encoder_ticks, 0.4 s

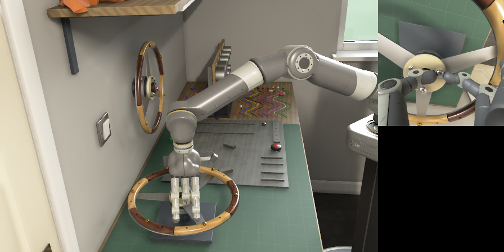R joints 27 58 15 55 -35 80 -92, 745 -246 130, 2 2 -100, 59 81 3, 13, tips 0 -21 158, 30 117 163, 0 16 160, -30 116 164. Torso joints 810. Base. Camera 1310 634 879, -50 -75 -43, -81 58 -6
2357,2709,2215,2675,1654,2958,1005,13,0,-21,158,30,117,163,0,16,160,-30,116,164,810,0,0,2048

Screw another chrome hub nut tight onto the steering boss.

2309,2691,2117,2696,1746,2922,1513,0,0,-15,156,30,104,171,0,8,156,-30,104,172,810,0,0,2048
